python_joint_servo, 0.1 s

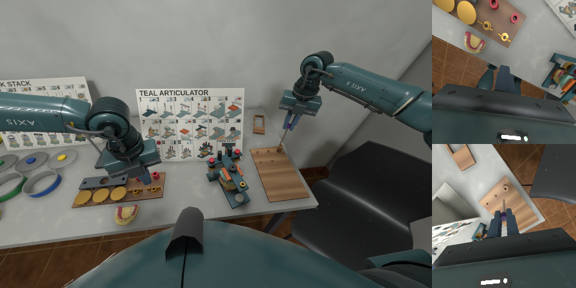R joints 80 55 -76 86 -95 94 -120, 511 -333 170, 1 2 -100, -48 -87 -2, 11. L joints 111 41 -118 123 -83 70 -87, 365 147 153, -1 0 -100, 27 -96 0, 0. Torso joints 406. Base. Head -8 46. Camera 109 -11 535, 69 -10 -72, -14 -99 0
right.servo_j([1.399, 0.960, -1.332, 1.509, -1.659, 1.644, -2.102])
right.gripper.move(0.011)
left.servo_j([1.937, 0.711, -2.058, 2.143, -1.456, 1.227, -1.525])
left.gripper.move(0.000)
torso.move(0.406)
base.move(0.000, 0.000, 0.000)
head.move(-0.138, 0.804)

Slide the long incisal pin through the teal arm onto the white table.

right.servo_j([1.423, 0.973, -1.346, 1.664, -1.625, 1.671, -2.120])
right.gripper.move(0.000)
left.servo_j([1.938, 0.711, -2.058, 2.143, -1.455, 1.228, -1.525])
torso.move(0.405)
